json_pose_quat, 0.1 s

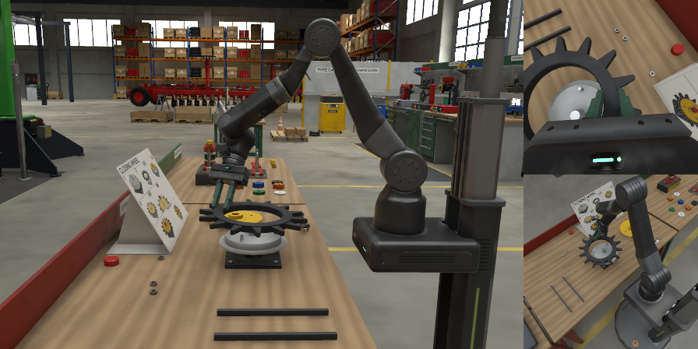R 585 0 163, 24 51 -83, 92 -39 2, 27. Base. Camera 491 1293 510, -2 -98 -19, -100 2 1
{"arm": {"position": [0.585, 0.000, 0.163], "rotation": [0.153, -0.796, -0.529, -0.251], "gripper": 0.027}, "base": [0.000, 0.000, 0.000]}

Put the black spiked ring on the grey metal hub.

{"arm": {"position": [0.588, -0.023, 0.163], "rotation": [0.157, -0.798, -0.526, -0.248], "gripper": 0.000}}
